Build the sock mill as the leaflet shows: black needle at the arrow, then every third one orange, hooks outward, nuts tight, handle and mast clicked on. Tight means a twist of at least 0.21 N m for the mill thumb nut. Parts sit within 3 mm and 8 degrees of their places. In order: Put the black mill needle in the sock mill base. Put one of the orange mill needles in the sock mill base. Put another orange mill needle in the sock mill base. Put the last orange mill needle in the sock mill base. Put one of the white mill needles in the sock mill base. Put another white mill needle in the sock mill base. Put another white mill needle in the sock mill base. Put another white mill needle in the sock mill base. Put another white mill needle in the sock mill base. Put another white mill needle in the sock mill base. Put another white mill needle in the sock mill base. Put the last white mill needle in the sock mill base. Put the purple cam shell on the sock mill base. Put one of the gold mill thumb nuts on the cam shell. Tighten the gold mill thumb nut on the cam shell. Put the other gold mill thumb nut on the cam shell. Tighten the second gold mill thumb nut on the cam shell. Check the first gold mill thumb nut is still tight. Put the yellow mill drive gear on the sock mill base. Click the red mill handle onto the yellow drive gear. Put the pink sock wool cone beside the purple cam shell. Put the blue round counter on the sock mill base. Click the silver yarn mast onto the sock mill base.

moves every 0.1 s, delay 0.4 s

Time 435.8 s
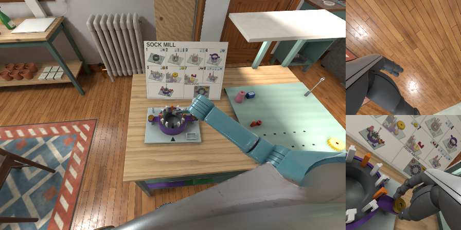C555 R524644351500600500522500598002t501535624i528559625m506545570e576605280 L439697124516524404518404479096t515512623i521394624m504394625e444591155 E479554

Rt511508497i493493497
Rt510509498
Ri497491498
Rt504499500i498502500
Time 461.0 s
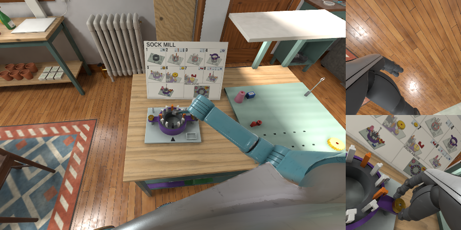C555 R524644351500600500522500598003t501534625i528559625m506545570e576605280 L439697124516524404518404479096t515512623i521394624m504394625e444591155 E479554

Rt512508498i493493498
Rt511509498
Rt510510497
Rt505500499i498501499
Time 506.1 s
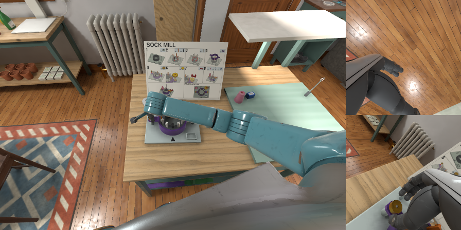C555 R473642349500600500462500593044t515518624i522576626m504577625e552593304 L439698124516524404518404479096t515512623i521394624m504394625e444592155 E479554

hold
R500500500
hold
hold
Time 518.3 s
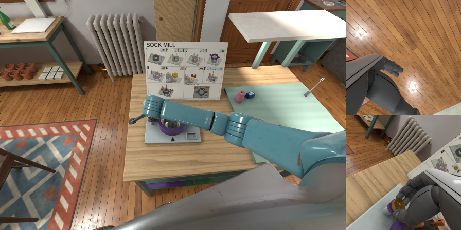C555 R473644349500600500473500596017t512529624i523562625m505560625e550594302 L439698124516524404518404479096t515512623i521394624m504394625e444592155 E479554

R500500500500514499500t515530487
R500500499500509499500
R500500499500504500500t517530488m499488495
hold
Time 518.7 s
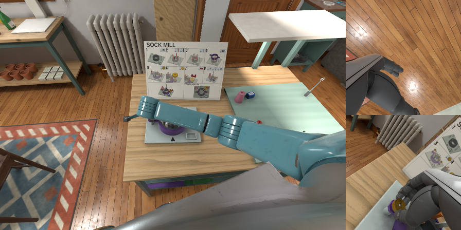C555 R473644349500600499492501600017t509530624i523561625m505561625e545595301 L439698124516524404518404479096t515512623i521394624m504394625e444592155 E479554

Rt519530488i496481492
Rt513523493i497485495m501492497
Rt505508498i499494498m501499499
Rt499500500i501499500m501503501
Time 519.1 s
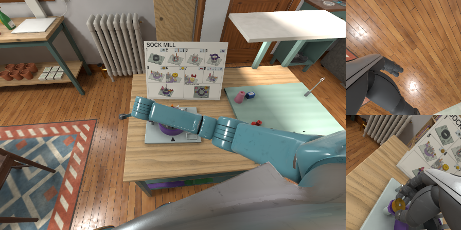C555 R473644349501600500505500600016t509530623i524561625m505562625e541595299 L440697124516524404518404479096t515512623i521394624m504394625e444592155 E479554

Rt499499500i501500500
Rt500498500i500501500m500503500
R499500500t501497500i500502500m500503500
Rt502494500i500505500m500507500
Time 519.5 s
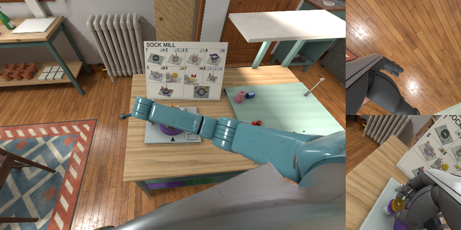C554 R477644352501600500507500600016t509530623i523563625m504560625e544594301 L438697127514524404518404478096t515512623i521394624m504394625e443591158 E479554

Rt505489500i500512499m500512499
Rt505490501i498511500m500512500
Rt505494501m500508500
Ri498502500m500503500
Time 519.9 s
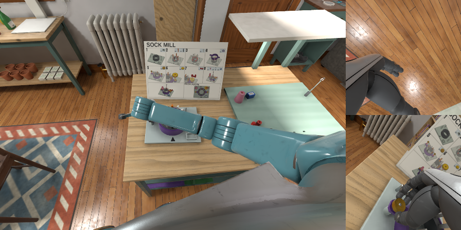C555 R473644349501600499506501600023t508527623i524565626m504564626e541595299 L439697124516524404518404479096t515512623i521394624m504394625e444592155 E479554

hold
Ri499500500
hold
hold
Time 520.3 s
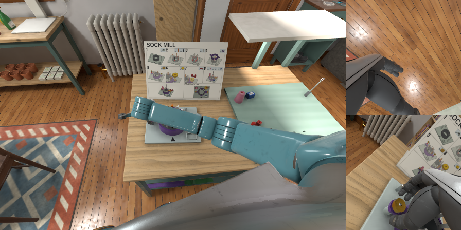C555 R473644349501600499506501600044t514517624i522576625m504577625e541595299 L439697124516524404518404479096t515512623i521394624m504394625e444592155 E479554

R501488500t501495500i500505500m500505500
R504476501t501489500i500511500m500511500e505495508
R512465502t500484500i500516500m500515500e513493512
R523461503500501500500t500486500i500514500m500514500e520493512
R537464505500502500500e530495510
R549470507499504500500e539496507
R556480508499506499500e543497503
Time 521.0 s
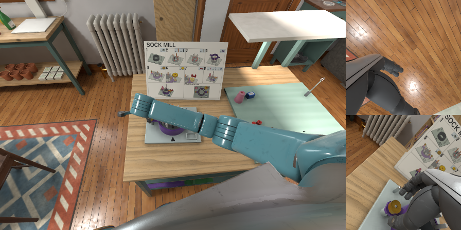C555 R474639349500600500506500600053t515513625i521581625m504581625e542594301 L439698124516524404518404479096t515512623i521394624m504394625e444592155 E479554

R559487508500508499500e544497499
R561493508500511499500e544497495
R562497508499512500500e543496492
R562499508499513500500e542495490
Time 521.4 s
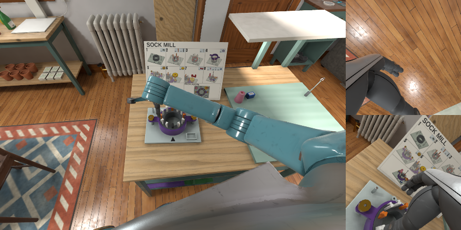C555 R488624351500600500509500600080t515499625i521594626m504595625e555592305 L440697124516524404518404479096t515512623i521394624m504394625e444592155 E479554

R561500507500514499500e539493489
R561499506500516499500e537492488
R561497504500517500500e536490487
R561496502500517500500e535488486
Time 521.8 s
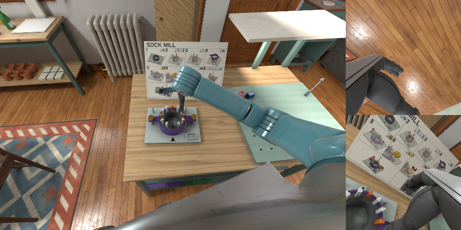C555 R514620355500600499523501597081t515499625i521595626m504595625e574591303 L439698124516524404518404479096t515512623i521394624m504394625e444592155 E479554

R561495501500517499500e534485485
R561493500500516499500
R561492498500516499500
R560490495500517499500
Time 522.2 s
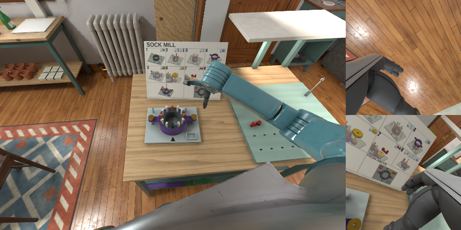C555 R541620358500600499545501589081t515499625i521595626m504595625e591587298 L440697124516524404518404479096t515512623i521394624m504394625e444592155 E479554

R559488493500517500500
R559487491500516500500
R559487489500516499500
R559489487500516499500
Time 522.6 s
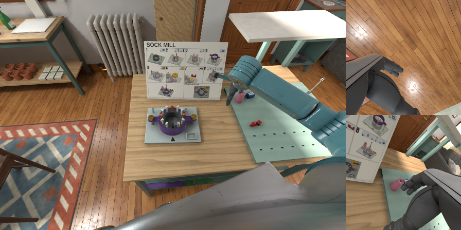C555 R567617358500600500565500576081t515499625i521595626m504595625e606580291 L439698124516524404518404479096t515512623i521394624m504394625e444592155 E479554

R558493485500516499500
R558497484500517500500
R559501482499517499500
R559507480499516499500
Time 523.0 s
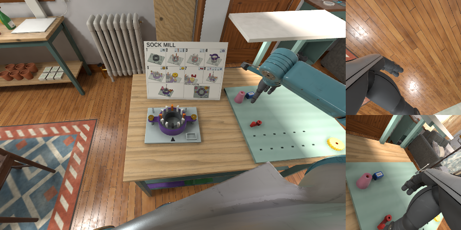C555 R593612354500600500582500557081t515499625i521595626m504595625e618569282 L439698124516524404518404479096t515512623i521394624m504394625e444592155 E479554

R558511480500516499500
R557515479500516499500e500508481
R555519478500516499500e500505484
R554522477500515499500
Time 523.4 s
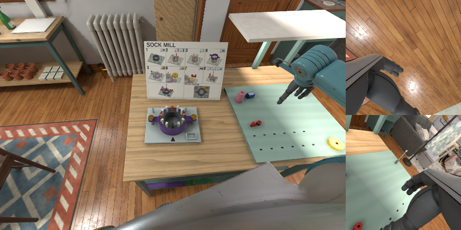C555 R618610348499600500593501536081t515499625i521595626m504595625e623568271 L439698124516524404518404479096t515512623i521394624m504394625e444592155 E479554

R552524477500514499500
R551527477499513499500
R550529477500512499500
R548532478500510499500
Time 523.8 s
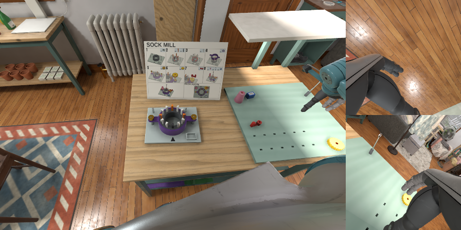C555 R643616339499600500599501513081t515499625i521595626m504595625e623571262 L439697124516524404518404479096t515512623i521394624m504394625e444592155 E479554

R545534479500508499500
R538535483500506499500
R529535487
R518531492500501499500
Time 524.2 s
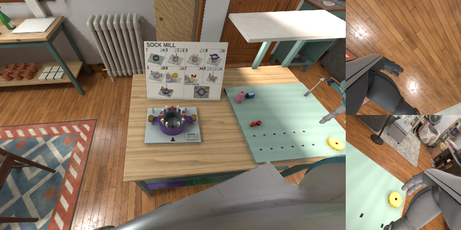C555 R665626330500600500600500494081t515499625i521595626m504595625e622574260 L439698124516524404518404479096t515512623i521394624m504394625e444592155 E479554

R509525496500501500500
R503515499
R500506500
hold
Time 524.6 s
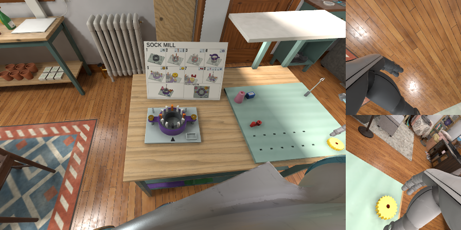C555 R682640322500600500599500484081t515499625i521595626m504595625e620576264 L439698124516524404518404479096t515512623i521394624m504394625e444592155 E479554

hold
R501504503500499499500
R503507505
R502509505
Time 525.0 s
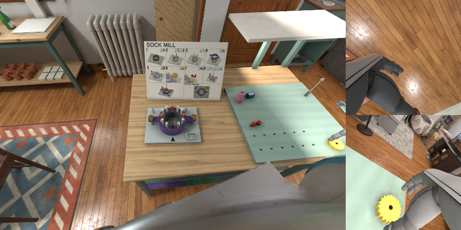C555 R684647321500600500599500483081t515499625i521595626m504595625e619577268 L439698124516524404518404479096t515512623i521394624m504394625e444592155 E479554

R501510502
R500512500
R500513500
R500510500
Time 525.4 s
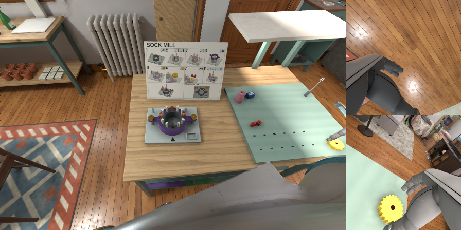C554 R687647323500600500599500483081t515499625i521595626m504595625e620575272 L440695128515524404518404478096t515512623i521394624m504394625e445589159 E479554

R500507500
hold
hold
hold
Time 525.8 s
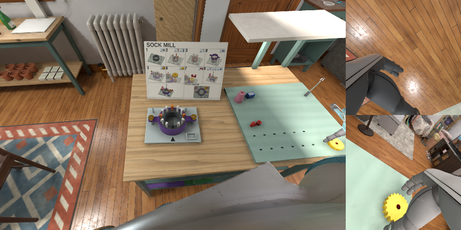C554 R687651324500600500599500483081t515499625i521595626m504595625e617576276 L440695128515524404518404478096t515512623i521394624m504394625e445589159 E479554

Rt500504500i500496500m500495500
hold
Rt500504500i500496500m500495500
Rt500504500i500496500m500495500
Rt500504500i500496500m500495500
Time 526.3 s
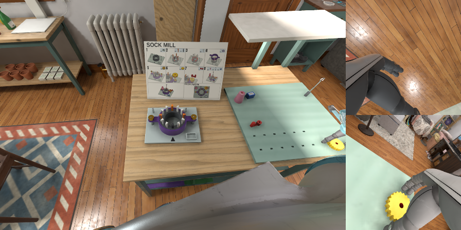C555 R685656323501600500599499484081t515499625i521595626m504595625e615579276 L439698124516524404518404479096t515512623i521394624m504394625e444592155 E479554

Rt500504500i500496500m500495500
Rt500504500i500495500m500495500
Rt500504500i500495500m500495500
Rt500504500i500495500m500495500
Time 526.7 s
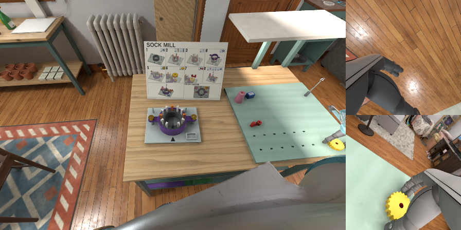C555 R685656323501600500599499484071t515503625i521590626m504589625e615579276 L439698124516524404518404479096t515512623i521394624m504394625e444592155 E479554

Rt500504500i500495500m500495500
Rt500504500i500495500m500495500
Rt500499500i500495500m501500500
Rt500501500i500499500m501500500
